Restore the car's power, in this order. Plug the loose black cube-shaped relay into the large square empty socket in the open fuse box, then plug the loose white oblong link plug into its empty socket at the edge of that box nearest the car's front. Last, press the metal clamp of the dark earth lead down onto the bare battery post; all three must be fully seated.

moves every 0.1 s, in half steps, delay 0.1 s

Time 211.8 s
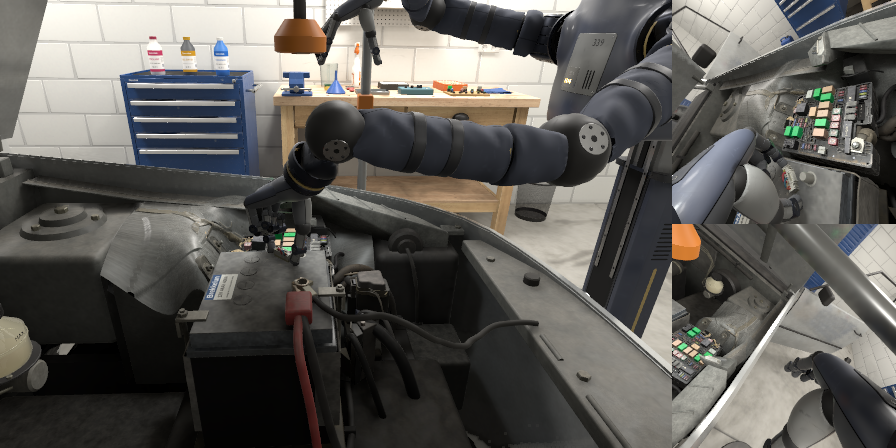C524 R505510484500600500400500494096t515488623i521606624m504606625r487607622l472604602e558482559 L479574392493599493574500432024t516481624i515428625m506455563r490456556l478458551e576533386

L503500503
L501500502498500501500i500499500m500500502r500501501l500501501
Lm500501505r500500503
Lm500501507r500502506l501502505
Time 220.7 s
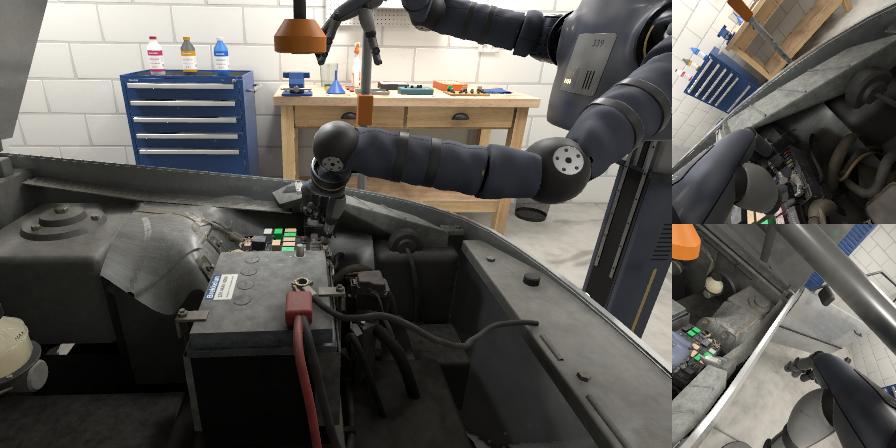C524 R505510484500600500400500494096t515488623i521606624m504606625r487607622l472604602e558483559 L495585428486599499506500400000t515464624i516443625m506456574r490460566l479461560e577542395

L500514500
L500514500
L502518499
L502522499
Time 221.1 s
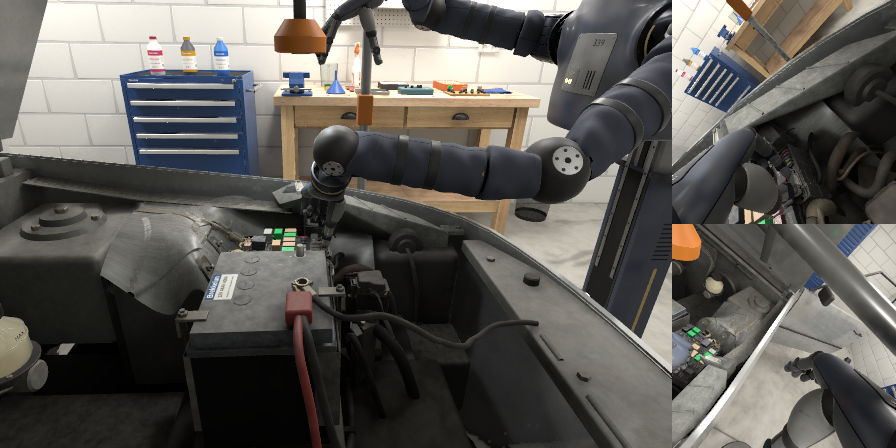C524 R506509484500600500400500494096t515488623i521606624m504606625r487607622l472604602e558483559 L495586428485599499506500400000t515464624i516443625m506456574r490460566l479461560e577542396

L502526499t500499500
L502530499
L502534499i500498501
hold
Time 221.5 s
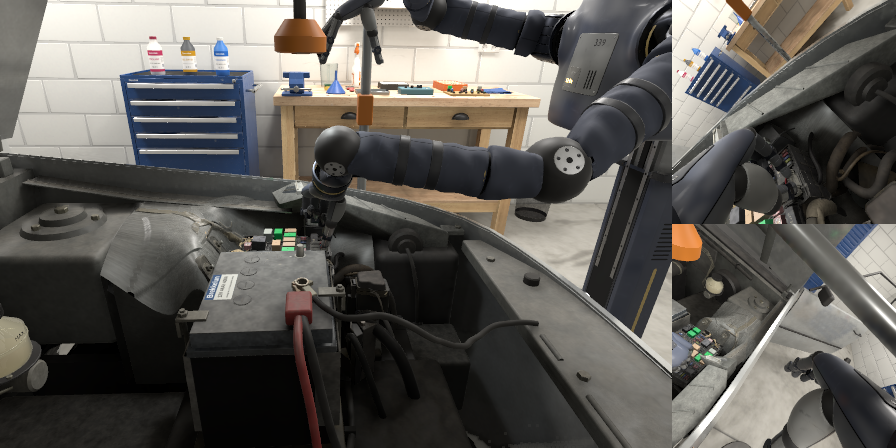C524 R506509484500600500400500494096t515488623i521606624m504606625r487607622l472604602e558483559 L495586428484599499506500400000t515465625i516444625m506456574r490460566l479461560e577542396

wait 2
L500524497t500502499i499492501
L500512497t500503499i499491501
L502496499i499491501
L500474497t499506500i498488501
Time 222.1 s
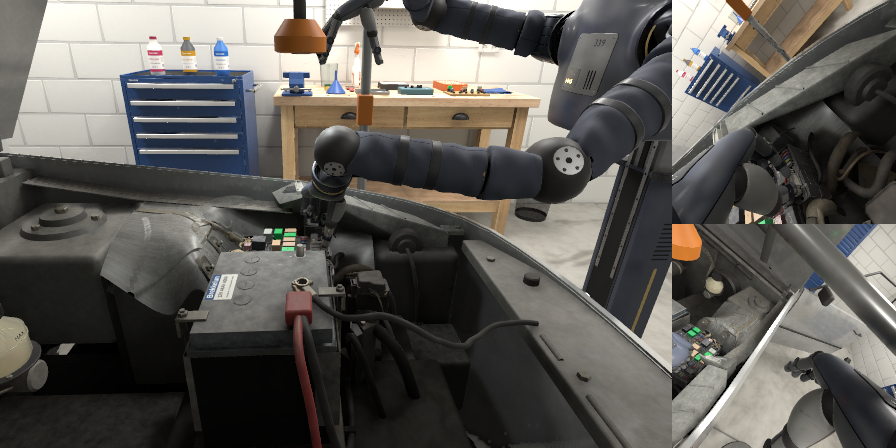C524 R506509484500600500400500495096t515488623i521606624m504606625r487607622l472604602e558483559 L495586428485599499506500400001t515465624i516443625m506456574r490460566l479461560e577542396

L500454484t500505501i499491501
L501442467500498500500t500503501i500498500
L505444444500484500500i500502500
L507448424500466500500i500503499
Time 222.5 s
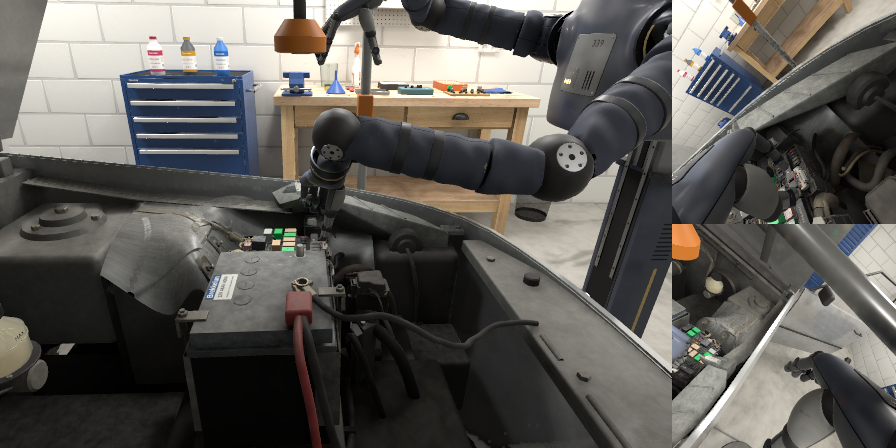C524 R505509484500600500400500494096t515488623i521606624m504606625r487607622l472604602e558483559 L495578425486599499507500400012t515471624i515432626m506456574r490460566l479461560e576540393

L509462411500450500500e543504436
L512474412500442500500i500501500
L511484420500438500500
L508490428500436500500
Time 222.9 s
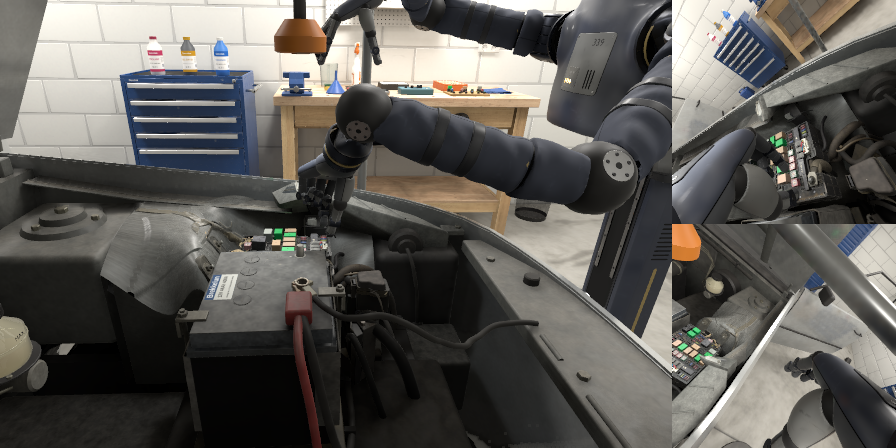C524 R505509484500600500400500494096t515488623i521606624m504606625r487607622l472604602e558482559 L496570407487599494539500408011t515471625i515435625m506456574r490460566l479461560e585541380

L501494436500436500500
L497496443500438500500
L494498450500438500500
L493500454500436500500
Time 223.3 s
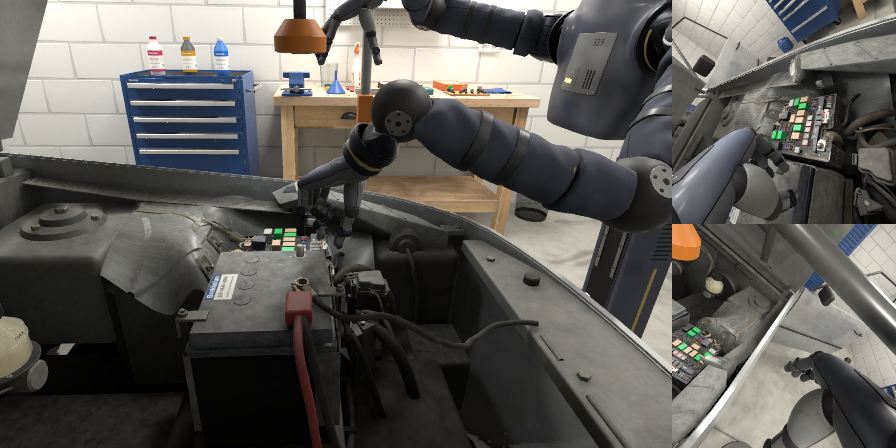C524 R505509484500600500400500494096t515488623i521606624m504606625r487607622l472604602e558482559 L497568392491599489577500436011t515471625i515435626m506456574r490460566l479461560e593543373

L492500457500436500500
L491502458500436500500
L489502459498436501500
L491502461498436501500
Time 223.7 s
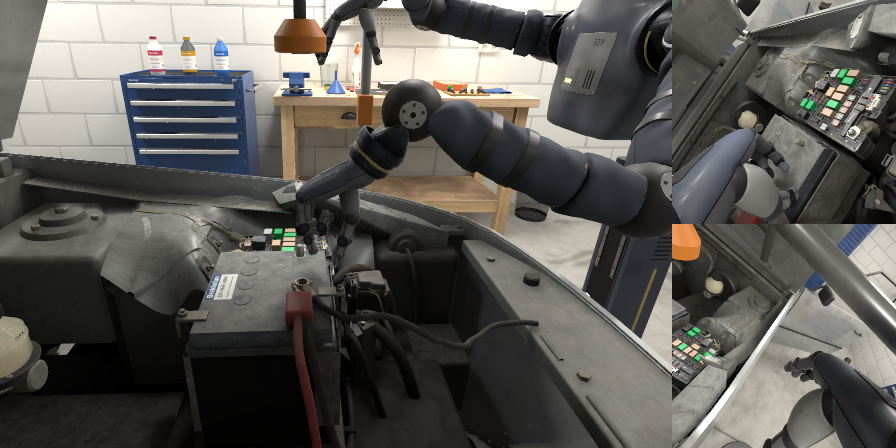C524 R505509484500600500400500494096t515488623i521606624m504606625r487607622l472604602e558482559 L496568383497599487598500478011t515471625i515435626m506456574r490460566l479461560e595545373

L491502461500438500500
L488502461500438500500
L489502462499440498500
L493502467499446498500
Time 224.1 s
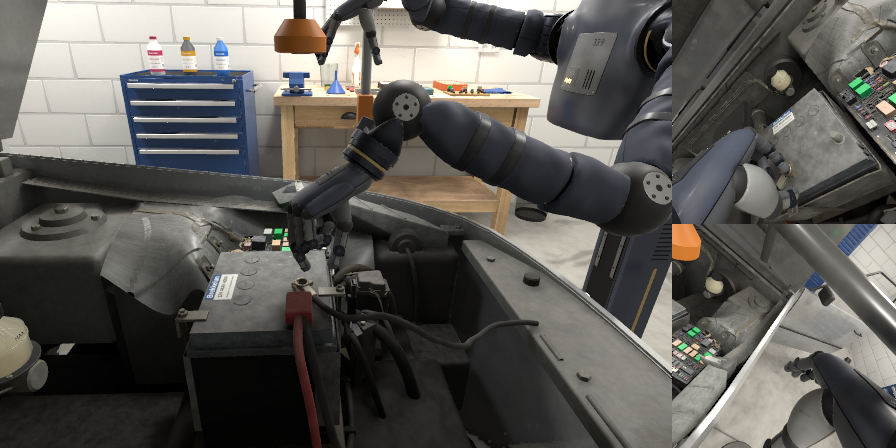C524 R505509484500600500400500494096t515488623i521606624m504606625r487607622l472604602e558482559 L494569374503599487597500524011t515471625i515435626m506456574r490460566l479461560e592545377

L494500474500458500500
L495500481498468501500
L497500490497482500500
hold
